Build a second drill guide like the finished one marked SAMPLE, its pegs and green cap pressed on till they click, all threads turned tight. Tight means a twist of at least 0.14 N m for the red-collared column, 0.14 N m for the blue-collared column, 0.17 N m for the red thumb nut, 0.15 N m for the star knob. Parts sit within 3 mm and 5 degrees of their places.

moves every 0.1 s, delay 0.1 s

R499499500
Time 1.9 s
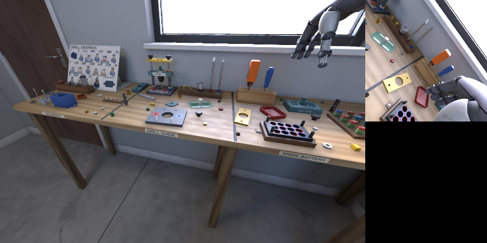C533 R566512333500600500517500599081t513490603i518589604m503590605r489590602e561521258 E510533

R499498500
R499495500e500496500
R498491499e501491499
R498485499e502485498
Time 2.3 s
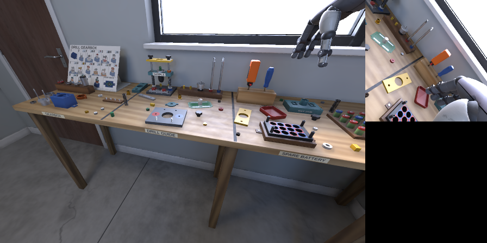C533 R566512334500600500517500599081t513490603i518589604m503590605r489590602e560521259 E510533

R499479499e501479499
R499474500e499475501
R499469500e495473504
R498466500e490473508
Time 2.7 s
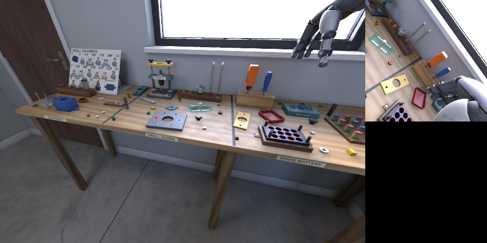C533 R566512333500600500517500599081t513490603i518589604m503590605r489590602e560522258 E510533

R498466500e490473508
R498468500e494472505
R499470500e499472501
R499471499e501471499
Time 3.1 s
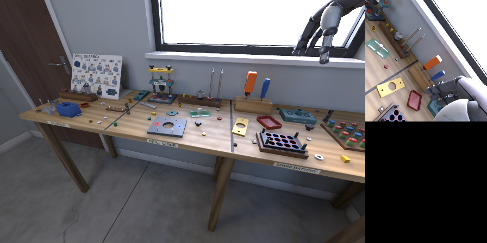C533 R566511333500600500517500599081t513490603i518589604m503590605r489590602e558522261 E510533

R499470499e499472501
R499471500e501472499
R498471500e500471500
R498472500e502471499
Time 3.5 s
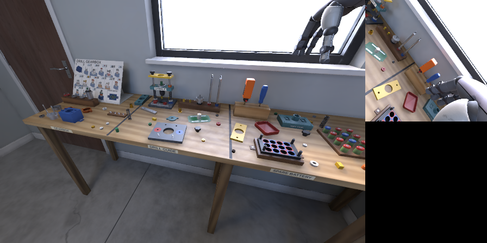C533 R566511333500600500517500599081t513490603i518589604m503590605r489590602e558523261 E510533

R499470499e499472501
R499471499e500472500
R499471500e500472500
R498471500e500471500
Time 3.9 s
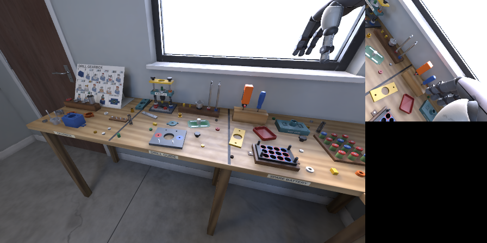C533 R566511333500600500517500599081t513490603i518589604m503590605r489590602e558522261 E510533

R498469500e498471502
R498471500e501470499
R498471500e500471499
R499471500e500472500
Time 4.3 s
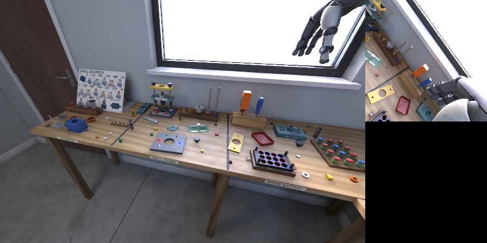C533 R566511333500600500517500599081t513490603i518589604m503590605r489590602e558523261 E510533

R499470499e499472501
R499470499e499472501
R498471499e501471499
R498471500e501471499
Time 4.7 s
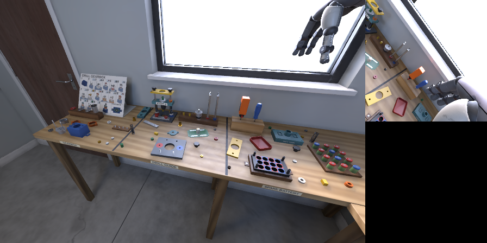C533 R566510333500600500517500599081t513490603i518589604m503590605r489590602e557523261 E510533

R499470500e500471500
R499470500e501471499
R499471500e501470499
R498472500e503471497
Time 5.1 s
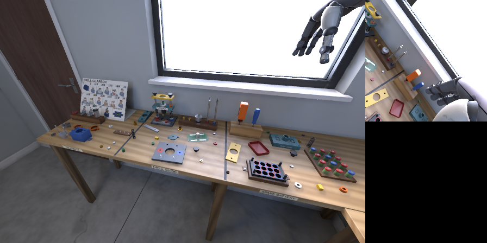C533 R566511333500600500517500599081t513490603i518589604m503590605r489590602e558523261 E510533

R498474499e507471494
R498477499e512471491
R499482499e510477492
R499488499e506486495
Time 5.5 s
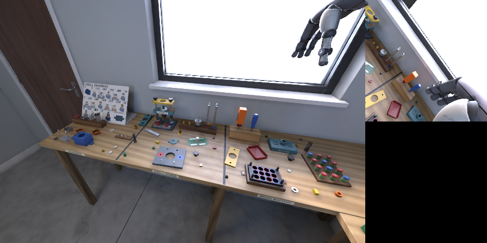C533 R566512333500600500517500599081t513490603i518589604m503590605r489590602e559522259 E510533

hold
R498497500
hold
hold
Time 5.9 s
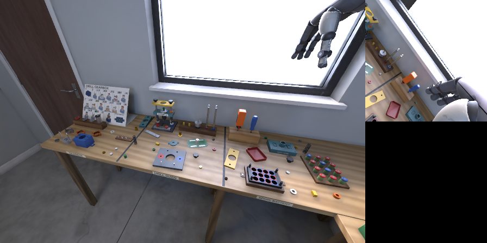C533 R566512333500600500517500599081t513490603i518589604m503590605r489590602e561521258 E510533

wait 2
Rr500499500
Ri501500500m501500500r500485501
Ri502500500r501459492
Rm502500500r502447467
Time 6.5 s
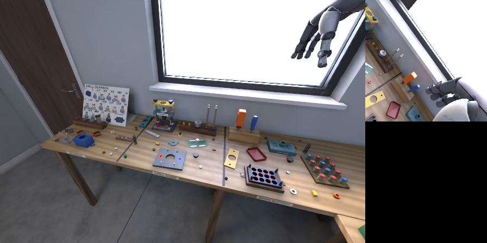C533 R566512333500600500517500599081t513490603i518589604m504590605r490581603e561521258 E510533

Rr502461457
Rr502483465
Rr501497484
Rr500499494
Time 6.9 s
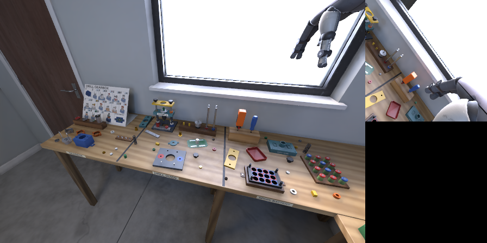C533 R566512333500600500517500599081t513490603i520589604m505590605r492533561e561521258 E510533

Rr500500496
R498500500500499500500r500501497
R495502503500497500500
R491506507500493501500
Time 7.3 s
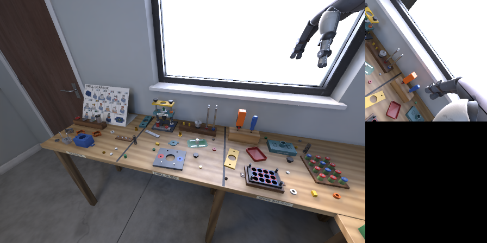C533 R566512334500600500517500599081t513489603i520589604m505590605r492533556e561521258 E510533

R486511511501488502500
R481516515501483504500
R475520518502478505500e509505504
R469523521503474507500e508507506
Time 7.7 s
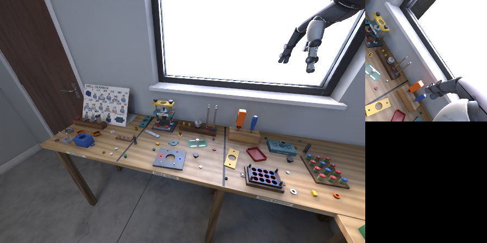C533 R562516337497600500503500600081t513489603i520589604m505590605r492534556e562522259 E510533

R463527522504471510500e510509507
R457529522505469513500e513512508
R453531521507468517500e516514508
R450531519508468521500e518516509
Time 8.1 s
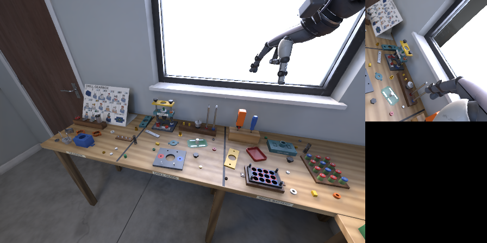C533 R550525344486599502472494596081t513489603i520589604m505590605r492534556e565525261 E510533

R447530516510469525500e519517509
R447527514511472529500e520519509
R449525512512476533500e521521508
R454522511512483536500e523524508
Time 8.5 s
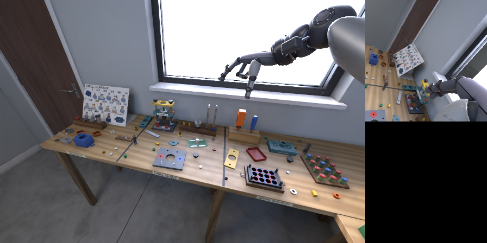C533 R533534350459591503446473580081t513489603i520589604m505590605r492534556e571530264 E510533

R461520512510490539500e523526507
R470521514507498540500e523527506
R479525517502506539500e522528505
R488533520497513537500e522529503
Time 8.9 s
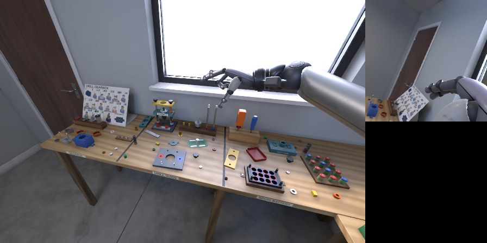C533 R520540354426566506455444569081t513489603i520589604m505590605r492534556e578538266 E510533

R497543521490519533500e522530502
R503557520483523527500e522530500
R506573516475525521500e521530498
R508587508468527512500e520528496
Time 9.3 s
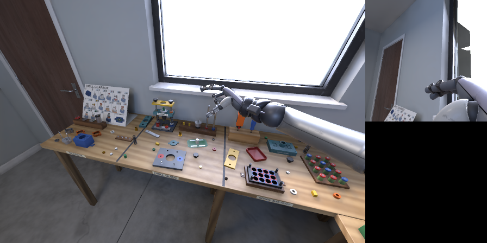C533 R519553361409538517491442581081t513489603i520589604m505590605r492534556e585547267 E510533

R509587501465527500500e516520493
R512574495467525488500e511508491
R514555492471522479500e506498491
R514536490476519474500e500491494
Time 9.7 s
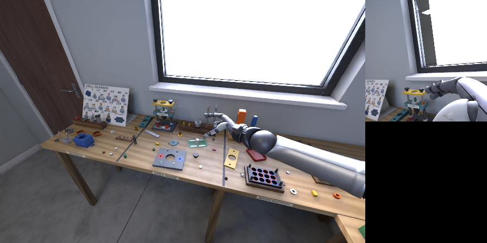C533 R522579363415545529518473595081t513489603i520589604m505590605r492534556e590554265 E510533

R513523489480517471500e497488496
R512515486482514470500e494488499
R512509483483512470500e493488500
R513506479483511472500e493488501
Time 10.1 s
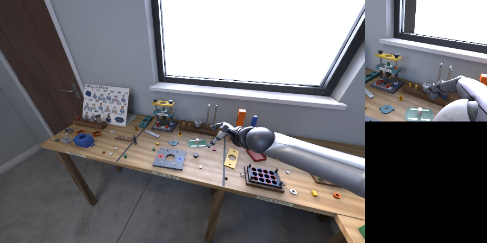C533 R528589360439574529530487595081t513489603i520589604m505590605r492534556e590552263 E510533

R514502476484510473500e493489501
R515500474485509474500e494490500
R515498473486508476500e494491500
R514496473487507478500e494491500
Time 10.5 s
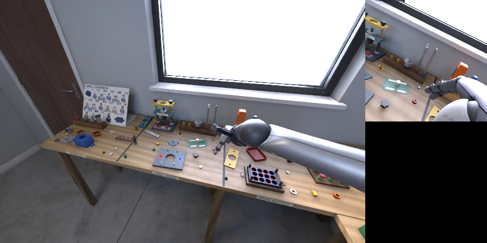C533 R533590352466592519537494593081t513489603i520589604m505590605r492534556e588548263 E510533

R513495474488506480500e495492500
R511494475489505483500e495493500
R510493478490504485500e496494500
R508493481491504488500e496494500
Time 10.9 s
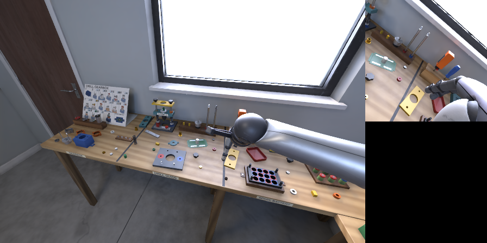C533 R538589344487599508542498591081t513489603i520589604m505590605r492534556e587546263 E510533

R507494484493503490500e497496501
R504496488495502492500e498498501
R502497492497501495500
R501498495498501497500
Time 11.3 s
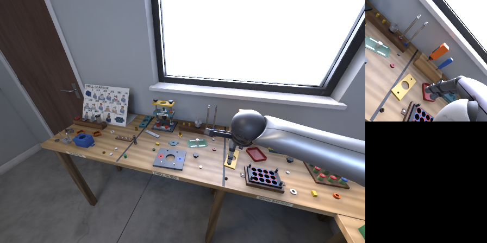C533 R541588339498600501545500589081t513489603i520589604m505590605r492534556e586544263 E510533

hold
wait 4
R498499500
R497499499
hold
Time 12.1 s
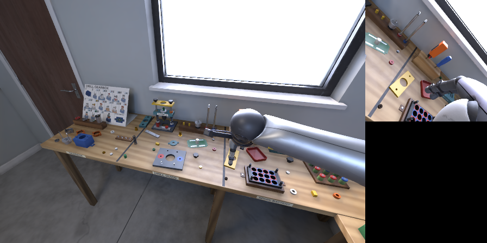C533 R542587338500600500546500589081t513489603i520589604m505590605r492534556e586544263 E510533

hold
hold
E499501
E492516
E477545
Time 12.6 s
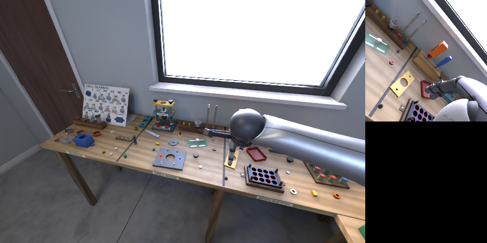C533 R541587338500600500545500589081t513489603i520589604m505590605r492534556e585544263 E510533

E461576
E451597
E451597
E461576
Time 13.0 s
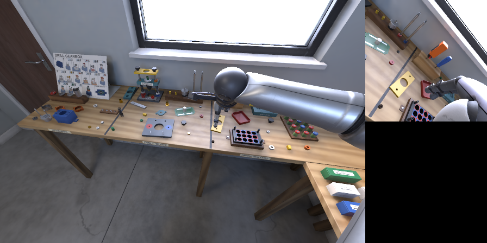C547 R526582345500600500533500594081t513489603i520589604m505590605r492534556e580539278 E502548

hold
hold
hold
hold
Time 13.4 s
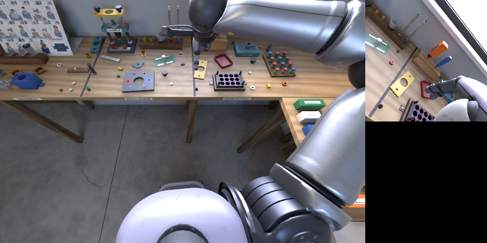C562 R511577352500600500520500598081t513489603i520589604m505590605r492534556e573534292 E494563

hold
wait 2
B501501500
B504505499
B509512499
